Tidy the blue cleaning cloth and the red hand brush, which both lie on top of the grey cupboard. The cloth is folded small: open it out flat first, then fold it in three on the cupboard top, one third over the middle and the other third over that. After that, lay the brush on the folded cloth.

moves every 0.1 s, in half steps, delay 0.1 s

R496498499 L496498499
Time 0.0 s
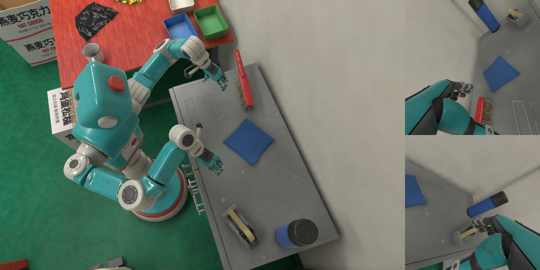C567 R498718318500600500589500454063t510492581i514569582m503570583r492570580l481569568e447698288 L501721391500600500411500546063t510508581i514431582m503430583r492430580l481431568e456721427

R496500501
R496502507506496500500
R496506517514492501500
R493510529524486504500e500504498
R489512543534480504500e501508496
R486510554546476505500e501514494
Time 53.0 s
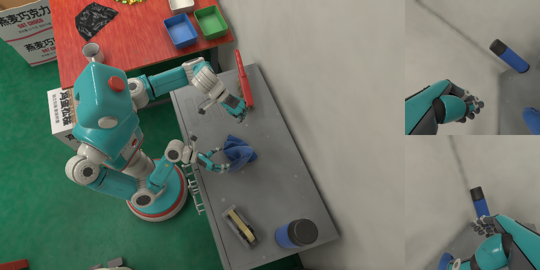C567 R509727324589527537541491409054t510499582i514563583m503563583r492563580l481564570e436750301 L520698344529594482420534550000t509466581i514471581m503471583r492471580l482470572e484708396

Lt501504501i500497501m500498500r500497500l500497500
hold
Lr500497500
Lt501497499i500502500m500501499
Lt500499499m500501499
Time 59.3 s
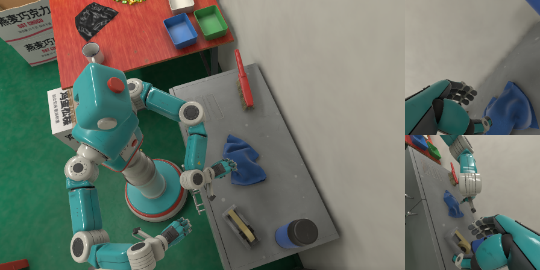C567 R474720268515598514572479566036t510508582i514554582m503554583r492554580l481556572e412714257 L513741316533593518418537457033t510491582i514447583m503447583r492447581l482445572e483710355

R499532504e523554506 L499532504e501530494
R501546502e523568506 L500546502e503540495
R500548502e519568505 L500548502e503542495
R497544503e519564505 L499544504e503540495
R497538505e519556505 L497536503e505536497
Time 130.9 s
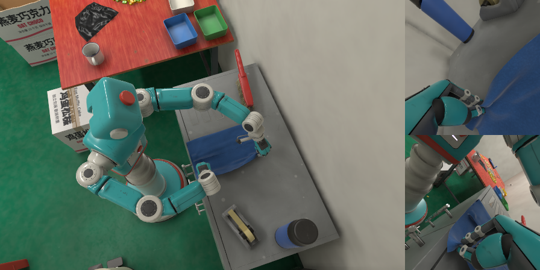C567 R488769323500600501470499595000t511518582i513527580m503528582r491528581l482530573e448732284 L544770342500600500441500581000t510475583i515469582m504469584r491471580l482470572e489730383

R483466541491500496500 L484466537493500494500
R481464553489500495500 L481464551490500491500
R480472555486500497500 L479470552488498491500
R480484557483500494500 L478482554486498490500
R478496556479500493500e516474541 L480496557484498490500
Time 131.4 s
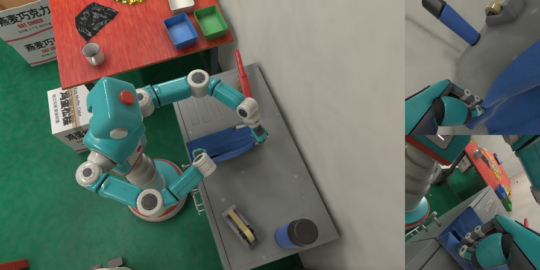C567 R485762334503599490470510595000t511518582i513527580m503527582r491528581l482530573e450727288 L542763352506600492441510580000t510475583i515469582m504469584r491471580l483470572e486729397

R478510554475500492500 L480510557481496485500
R481520551471500491500 L479522552480496483500
R482528547471500491500e513510555 L480530547481498485500
R484534539477500492500e512522552 L484534539483500487500
R488534530483500494500e506530541 L487532528488500491500
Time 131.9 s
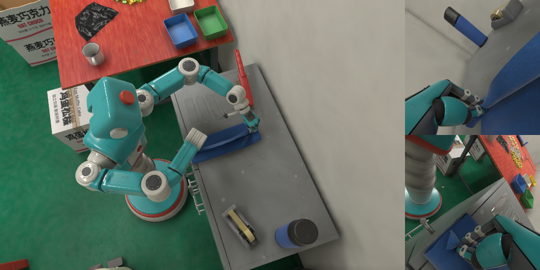C567 R480767348510594467471535589000t511518582i513527580m503527582r491528581l482530573e454723300 L537768366519595475442531575000t510475583i515469582m504469584r491471580l482470572e476732413

R491528520489500495500e503528530 L489526518492498492500
R493518511495500497500 L494516509
L495504503
hold
hold
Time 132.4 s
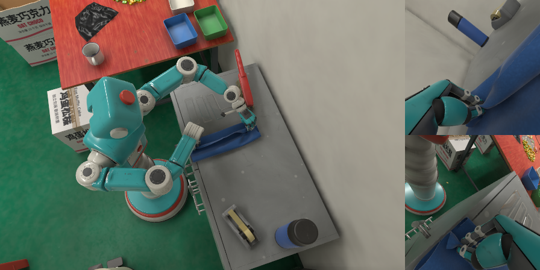C567 R480772351513591460473542587000t511518582i513527580m503527582r491528581l482530573e455728306 L536773370523593471443537573000t510475583i515469582m504469584r491471580l482470572e473734416

R496498499
hold
hold
L499496496
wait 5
R496498499502500500500t501516495i499495497r500501500l499502500 L496496499503500503500t502481492i497509496r500500501
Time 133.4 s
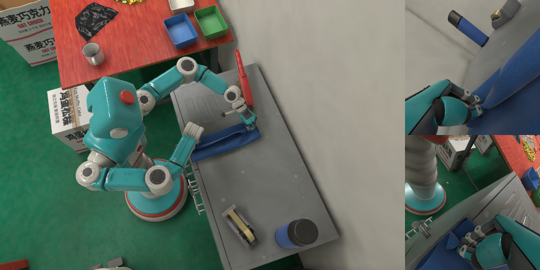C567 R480772351513591460472542587000t511518582i513527580m503527582r491528581l482530573e455728306 L537773369523593471443537573000t510475583i515469582m504469584r491471580l482470572e473734416

R496498499505500503500t500508498i501505501m499507501r498510502l497508502 L496496499505500505500t501492497i499500500m499498499r499492502l498495501
R496498499507500504500t499495500i501520503m499518502r499521501l497519502 L496496499507500506500t500509499i499486501m499483500r498481502l497482502
R496496499510500502500t499488500i501526502m499527500r500526500l499526499 L496496499509500506500t500518499i498476501m499476499r500475500l499474500
R496496499510500502500t499485501i500521501m500522500r501519498l501517499 L496494499509500504500t500521499i498477499m499478499r501482499
R496498499508500502500i499514499r502507499l502509498 L496494499507500504500t500514500i499486499m500488499r502492498l502489498
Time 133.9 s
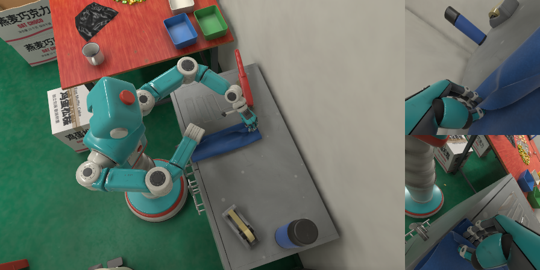C567 R479772352511593465472537589017t510516582i515543583m502543584r490546582l479546575e455729304 L537773370519595475441531575014t510481582i515458584m503456584r490455582l479454574e474733415

R496498499508500502500t500496500i499506500r501504499l502503499 L496494499507500506500t500506500r501495499
R496498499508500502500l500505498 L498494500507500506500t500501500l501499499
R496496499508500502500 L498496500509500506500
R496496499508500502500 L496496499509500506500
R496498499510500502500 L496494499507500506500l500499500
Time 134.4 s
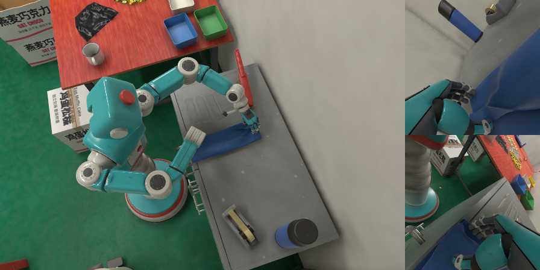C567 R479772352509596472471530591040t510506582i514556583m503556583r492556580l482554573e454730302 L537772370514597482440523577040t510494582i514444583m503444583r492444580l482443572e475732414

R496496499510500502500 L496492499507500504500
R496486501510500502500 L496484501507500504500
R496474501512500503500 L496474501507500506500
R496468501514500503500 L495468503507500506500
R496470501514500503500e500488494 L495468503507500506500
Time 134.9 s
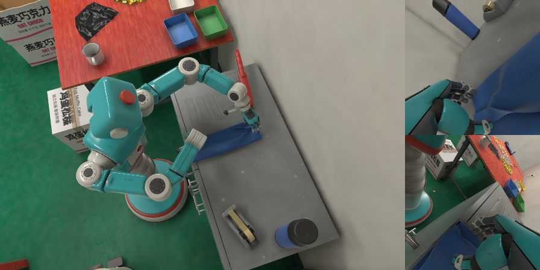C567 R479769352507598481470520593040t510506582i514556583m503556583r492556580l482555573e454731300 L537769371509599488439515578040t510494582i514444583m503444583r492444580l482442572e476731413

R496482501 L496480501505500503500
L496492499
R496498499l500500499
R496498499l500503499
hold
R497486495 L494504499507500504500
